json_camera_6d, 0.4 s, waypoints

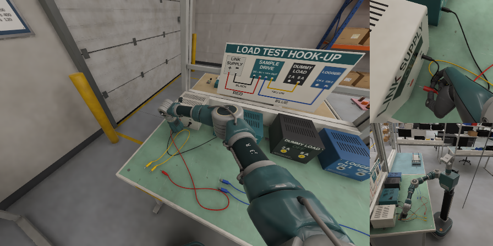R -66 19 819, -31 17 94, 73 68 12, 0, tips 18 36 106, 19 57 108, 7 45 62, -10 44 55, -22 42 51. Base. Head -16 42. Camera 605, 0 -74 -67
{"arm": {"position": [-0.066, 0.019, 0.819], "rotation": [0.612, -0.717, 0.334, 0.728, 0.676, 0.117], "gripper": 0.000, "thumb": [0.018, 0.036, 0.106], "index": [0.019, 0.057, 0.108], "middle": [0.007, 0.045, 0.062], "ring": [-0.010, 0.044, 0.055], "little": [-0.022, 0.042, 0.051]}, "base": [0.000, 0.000, 0.000], "head": [-0.277, 0.734]}

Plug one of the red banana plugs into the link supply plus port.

{"arm": {"position": [-0.060, 0.012, 0.825], "rotation": [0.606, -0.717, 0.345, 0.731, 0.673, 0.116], "gripper": 0.000, "thumb": [0.019, 0.044, 0.102], "index": [0.020, 0.048, 0.104], "middle": [0.007, 0.045, 0.062], "ring": [-0.010, 0.044, 0.055], "little": [-0.022, 0.042, 0.051]}, "base": [0.000, 0.000, 0.000], "head": [-0.277, 0.734]}
